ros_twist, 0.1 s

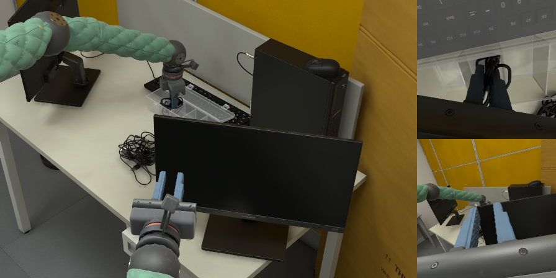R 586 129 555, 10 99 4, 99 -10 0, 22. L 549 1049 45, -1 0 -100, 37 -93 0, 9. Camera 638 -735 1373, 1 77 -64, 100 -1 1

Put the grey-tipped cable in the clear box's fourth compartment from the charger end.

right_twist: {linear: {x: 0.000, y: 0.000, z: 0.000}, angular: {x: 0.00, y: 0.00, z: 0.00}}
right_gripper: {position: 0.022}
left_twist: {linear: {x: -0.005, y: 0.000, z: -0.004}, angular: {x: 0.00, y: 0.00, z: 0.00}}
left_gripper: {position: 0.008}
